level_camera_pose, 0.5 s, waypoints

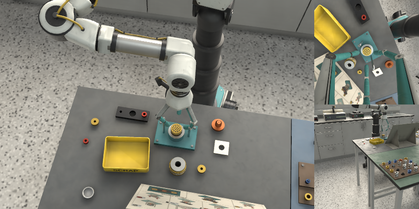R 59 1156 580, 0 100 -1, 94 0 34, 54, tips 0 -34 199, 28 17 200, -29 17 200. Base. Camera 2065, -1 87 49, 100 1 0
R515789395500600499594500534054t500500500i500500500m500500500 B500500500

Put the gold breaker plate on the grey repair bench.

R515806396500600500594500534054t500501500
